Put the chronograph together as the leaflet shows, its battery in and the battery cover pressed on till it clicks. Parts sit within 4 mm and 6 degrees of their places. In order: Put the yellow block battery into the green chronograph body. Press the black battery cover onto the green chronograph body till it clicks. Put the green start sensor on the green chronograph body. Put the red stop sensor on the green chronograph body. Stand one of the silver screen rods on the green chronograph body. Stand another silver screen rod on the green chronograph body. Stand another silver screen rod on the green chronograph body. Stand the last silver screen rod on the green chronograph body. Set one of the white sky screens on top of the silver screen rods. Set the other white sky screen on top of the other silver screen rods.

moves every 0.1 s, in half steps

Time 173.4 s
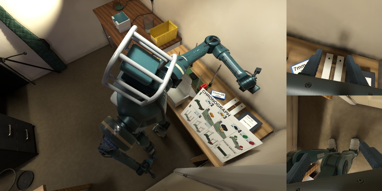C560 R479821264536589527452543423104e408727281 L639711370553578534555500416050e579661419

L502608499
L499610498
L498608496
L498604496e513524475
L498590496502502499500e513520475
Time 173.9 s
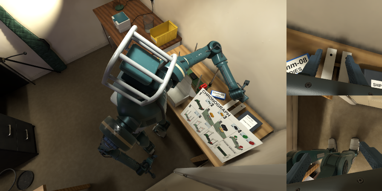C560 R479821264536589527452543423104e408727281 L639739369553577535554500416050e581667414

L498570496
L497540499
hold
hold
hold
hold
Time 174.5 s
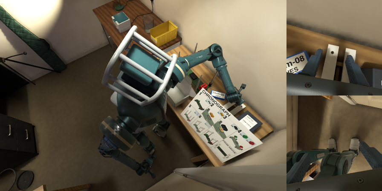C560 R479821264536589527452543423104e408727281 L639746369554577535554500416050e583670411

hold
L494522496
L488546492
L487566488
L492570490
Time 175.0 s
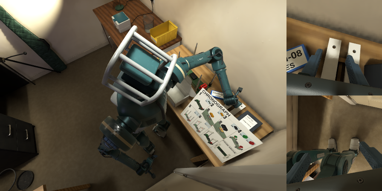C560 R479821264536589527452543423104e408727281 L637756367554577535554500416050e584673408

L497564497
L503548501
L503532501
L500520500
L500510500
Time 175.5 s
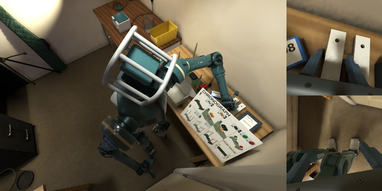C560 R479821264536589527452543423104e408727281 L637766367554577535554501416050e585679404

hold
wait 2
L500500500500500500460
L500500500500500500460
L500500500500500500460
L500500500500500500460
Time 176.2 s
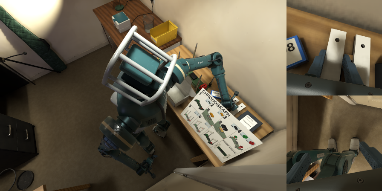C560 R479821264536589527452543423104e408727281 L637766367554577535554500416037e585679404

L500500500500500500490
L500500500500500500490
L500500500500500500490
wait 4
L503482501
L505462502
L507436501497500503500
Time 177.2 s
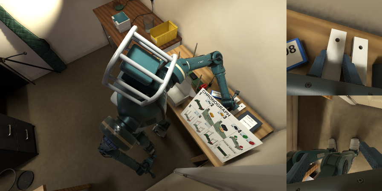C560 R479821264536589527452543423104e408727281 L638763367554577535554500416035e584677405

L510418503499502507500
L514402498497506510500
L515394494496510510500
L511390491495516509500
L509388490496520506500
